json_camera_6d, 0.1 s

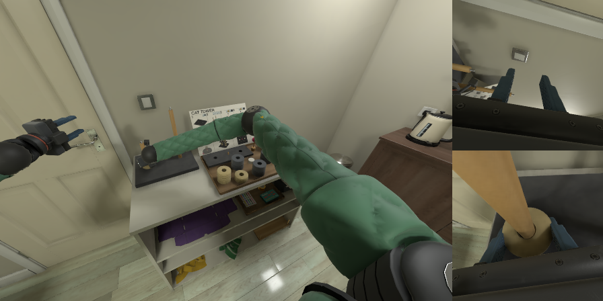R -455 69 881, -51 24 83, 74 -38 56, 66. L -565 -96 564, 6 -57 82, 1 -82 -57, 44. Base. Head -22 34. Camera 1465, 1 -82 -57
{"right": {"position": [-0.455, 0.069, 0.881], "rotation": [-0.451, -0.892, -0.017, 0.735, -0.382, 0.559], "gripper": 0.066}, "left": {"position": [-0.565, -0.096, 0.564], "rotation": [-0.998, -0.040, 0.044, 0.008, -0.824, -0.567], "gripper": 0.044}, "base": [0.000, 0.000, 0.000], "head": [-0.388, 0.595]}

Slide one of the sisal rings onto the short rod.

{"right": {"position": [-0.455, 0.069, 0.882], "rotation": [-0.451, -0.892, -0.017, 0.735, -0.382, 0.560], "gripper": 0.086}, "left": {"position": [-0.565, -0.096, 0.564], "rotation": [-0.998, -0.040, 0.044, 0.008, -0.824, -0.567], "gripper": 0.044}, "base": [0.000, 0.000, 0.000], "head": [-0.386, 0.595]}
